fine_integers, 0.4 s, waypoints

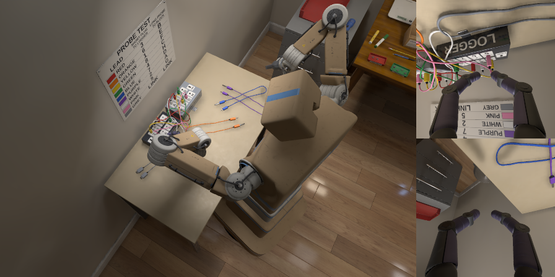R 384 -373 156, 53 -27 -80, 45 89 0, 21, tips 0 -19 146, 0 18 146. L 475 274 105, 84 8 -54, -4 100 9, 18, tips 0 18 146, 0 -17 146. Base. Camera -131 543 1389, 32 -28 -90, -69 -73 -2
38385,-37298,15587,5850,24402,-1986,2051,0,-1898,14590,0,1813,14633,47460,27425,10451,95,21394,1141,1849,0,1785,14604,0,-1724,14619,0,0,0

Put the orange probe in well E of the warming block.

38344,-37384,15644,5846,24405,-1965,2039,0,-1970,14627,0,1855,14602,43960,25355,14379,-821,21825,1371,1978,0,1794,14613,0,-1777,14631,-2,9,1
